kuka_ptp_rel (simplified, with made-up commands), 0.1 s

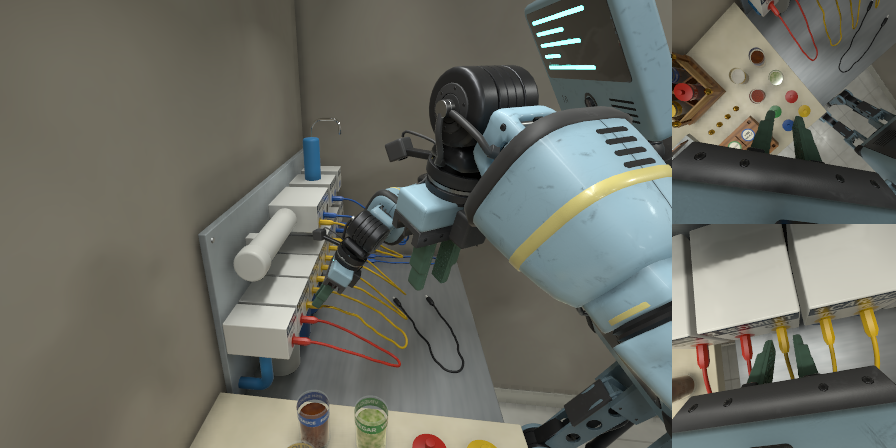R joints 107 14 -88 78 53 -75 68, 662 -44 200, 55 0 -84, 0 -100 1, 26. L joints 127 56 -65 105 109 -108 1, 450 273 458, 14 -21 -97, -82 -57 0, 26. Torso joints 431. Base. Camera 496 688 693, 15 -91 -38, -99 -15 -3

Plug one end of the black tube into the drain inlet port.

R: PTP_REL {A1 0.40, A2 1.07, A3 0.62, A4 4.93, A5 -0.35, A6 -3.82, A7 4.37}
